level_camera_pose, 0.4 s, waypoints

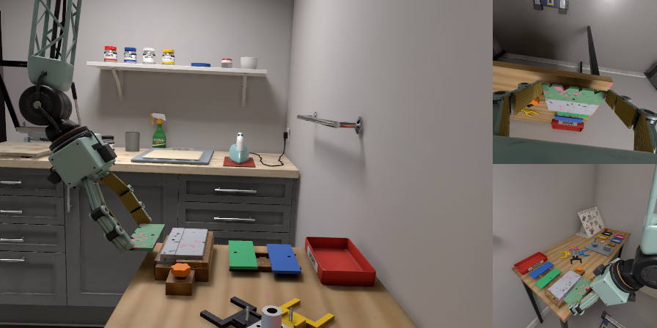R -237 304 862, 56 83 2, -3 0 100, 159. Base. Camera 368, 1 15 99, 100 -4 0
R441576465556583502497500600159 B500500500

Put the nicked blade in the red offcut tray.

R451568466553584509493494600150
